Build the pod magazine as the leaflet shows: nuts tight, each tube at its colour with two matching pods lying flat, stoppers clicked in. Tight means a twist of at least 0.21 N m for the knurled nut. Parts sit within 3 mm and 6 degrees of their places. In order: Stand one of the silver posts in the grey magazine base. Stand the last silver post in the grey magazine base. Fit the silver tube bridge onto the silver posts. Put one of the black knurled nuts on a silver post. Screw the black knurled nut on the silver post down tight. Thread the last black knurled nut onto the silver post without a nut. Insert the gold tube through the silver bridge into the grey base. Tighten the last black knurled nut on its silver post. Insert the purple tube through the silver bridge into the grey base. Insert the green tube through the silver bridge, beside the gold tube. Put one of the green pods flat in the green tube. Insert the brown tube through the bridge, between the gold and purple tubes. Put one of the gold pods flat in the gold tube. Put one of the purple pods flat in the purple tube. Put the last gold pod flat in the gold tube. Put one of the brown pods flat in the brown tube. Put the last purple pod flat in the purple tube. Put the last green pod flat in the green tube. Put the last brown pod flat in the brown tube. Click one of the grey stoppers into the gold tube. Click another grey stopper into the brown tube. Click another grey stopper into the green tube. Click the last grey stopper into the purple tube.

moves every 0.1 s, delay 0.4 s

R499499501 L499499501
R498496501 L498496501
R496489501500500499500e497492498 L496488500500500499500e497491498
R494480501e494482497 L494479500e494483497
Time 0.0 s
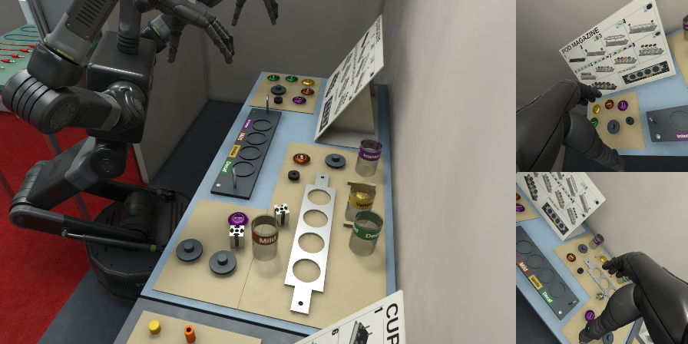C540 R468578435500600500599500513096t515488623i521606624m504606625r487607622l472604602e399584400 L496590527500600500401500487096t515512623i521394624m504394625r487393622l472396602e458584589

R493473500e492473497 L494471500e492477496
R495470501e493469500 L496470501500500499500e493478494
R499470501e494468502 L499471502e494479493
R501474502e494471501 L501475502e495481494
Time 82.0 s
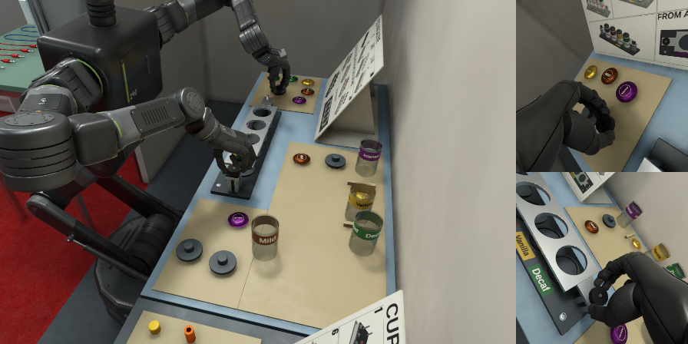C540 R484646425500600500596500527027t515524625i524566626m506567625r490540566l478539560e420577352 L517650538500600500430500428023t515474624i523436625m507435626r490458556l478458551e477584593

R498499499500512500500t504541482i497481491m499483491
R499499499500523500500t505542480i497478491m499480490r500500497l501500497
R500499500500530500500t505541481i496477491m499479490r500500497l501500497
R500499499499532500500m498478489r500500497
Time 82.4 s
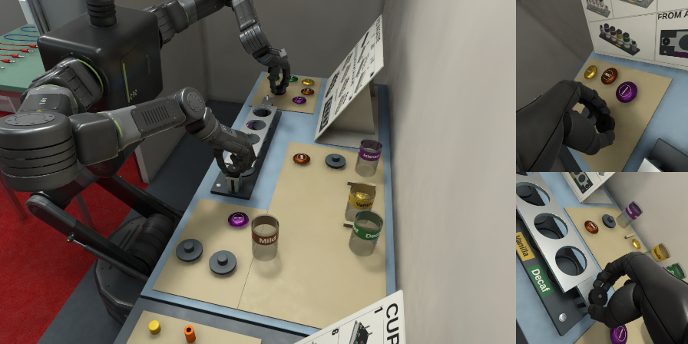C540 R484646425500600500596500527024t515524624i524563625m507564625r490540566l479539559e420577352 L517650538500600500430500428023t515474624i524436625m507435626r490458556l478458551e477584593

R500499499499532500500t509541480i494481492m497477489r500500497l500500498e532492520
R499499498499532500500t512541480r500500497l500500498
R499499497500533500500
R498499497500532500500t514542480r500501497l500501498e528493524
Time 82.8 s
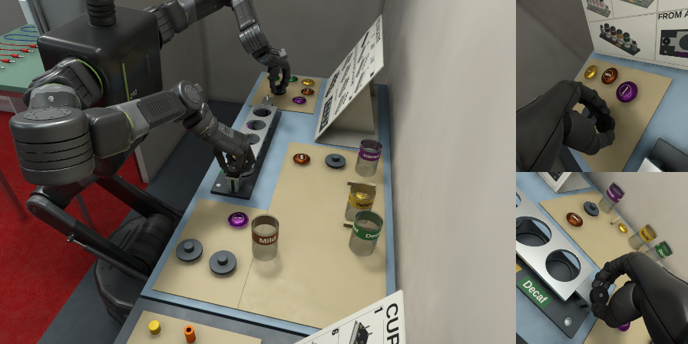C540 R484646425500600501600500496020t510528624i526559625m508566625r490540562l479539556e426577355 L517650538500600500430500428023t515474624i524436625m507435626r490458556l478458551e477584593

R498499497500533500500
R498499498499533500500t516541480i495481491
R498498498499533501500
R498499498500532501500t519540480i495480491r499501499l500501499e520493525
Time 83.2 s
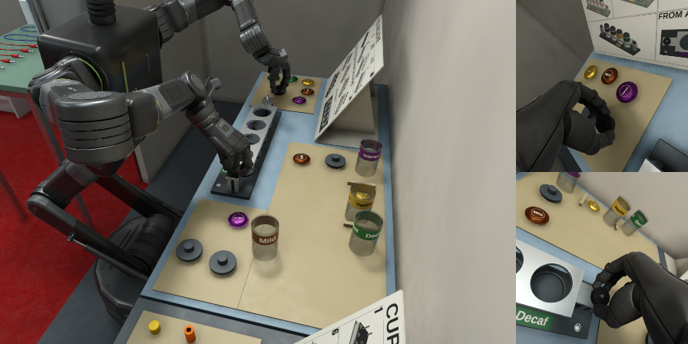C540 R484646425500600501589500454019t508528624i525559625m503565625r490540559l479539553e438574362 L517650538500600500430500428023t515474624i524436625m507435626r490458556l478458551e477583593

R497498498500533501500e516484525
R497498498500531501500t522540480r500502499l500501499e513480528
R498498499500521500500i490482491m502477488
R499498499500509500500t523539480i489481490m502476488
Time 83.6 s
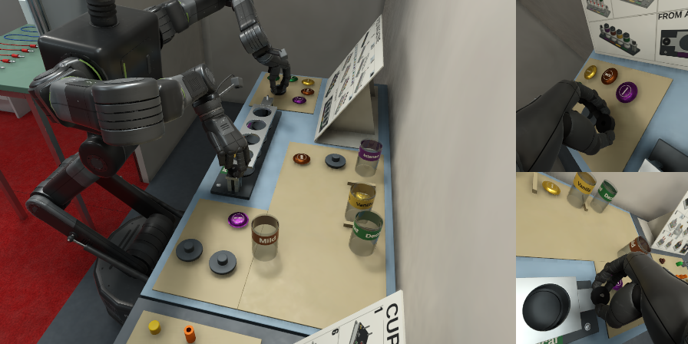C540 R484646425501600500561500421018t505529623i526559624m503565625r490541557l479540552e448573372 L517650538500600500430500428023t515474624i524436625m507435626r490458556l478458551e477584593

Re500495503
hold
Rt524540479i492479489
R497498499500502501500
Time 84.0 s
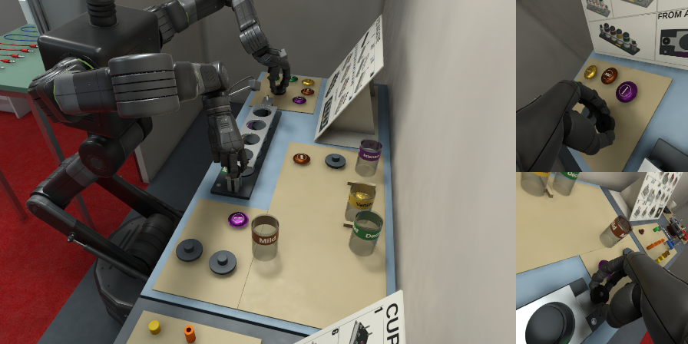C540 R484646425501600500532500405015t505531622i530556624m503565625r490542556l478541551e454567381 L517650538500600500430500428023t515474624i524436625m507435626r490458556l478458551e477584593

hold
Ri495478489m507478488
R495498498t514522493i497488495m505487494 L496488495500498500500
Rt499500500i501500500m500499500 L493469487500495500500
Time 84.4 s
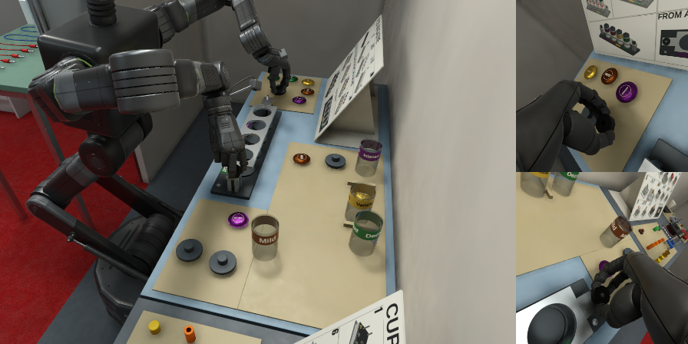C540 R485646425501600500533500405016t505530623i525558624m499564624r490543556l478541551e454566382 L517650538500600500430500428023t515474624i524436625m507435626r490458556l478458551e477583593

Rt500499500i499501500m500501500 L488462474500491500500e516476476
Rt500498500i499501500m499501500 L482470460500487500500t502483495m499510496e526467457
Rt501498500i499502500m499501500 L480486455501485500500t502482495e529464444
Rt501497500i499503500m500501500 L481500458501485500500e525470444
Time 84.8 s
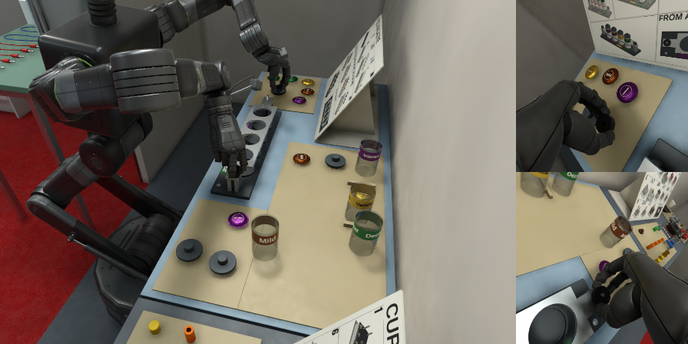C540 R485646425501600500532500405018t505530623i525560625m499565625r490543556l478541551e454566382 L517648537500600500432500427023t515474624i523436625m507435626r490458556l478458551e477583592

Rt506491501i499511500m503509500r500498503l501498502 L485506470501489500500e517482458
Rt508488501i500517500m503514500r500498506l500498505 L492504485
R500488500500499500500t507485501i498521499m504518500r500499505l500499504
R504469499500498500500t505484501i498518500m503519500r500500503l500499503
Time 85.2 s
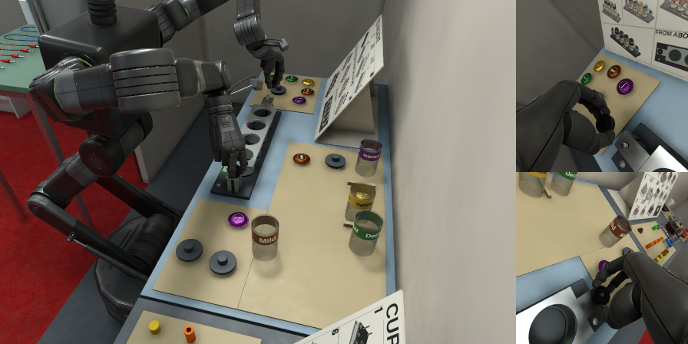C540 R485646425501600500531500405023t505527623i526562625m498567625r490543556l478541551e454566382 L510638522501600500445501416022t516473624i523436625m506435626r490458556l478458551e485571578

R513457495500495500500m504512500r500500502l500500502
R523461489500490500500m504505499
R533473485500486500500t501498500i500501500m503499500r500500502l501500502
R539485482500484500500m502498500r500500502l501500502 Lt500483495
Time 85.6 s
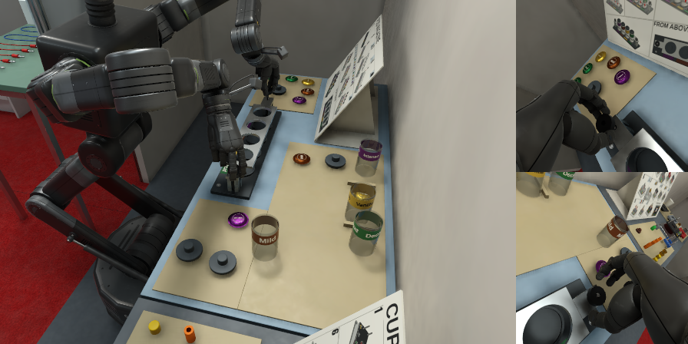C540 R484643424500600500531500405054t512513624i525582625m501583626r490541561l478539555e453565381 L508640516501600501451501413022t516473624i523436625m506435626r490458556l478458551e490567567

R544493482500483500500m501498500 L499499500
R545498483500482499500r499500502l500500502
R546499484500481499500
R546499485500481499500e501508496
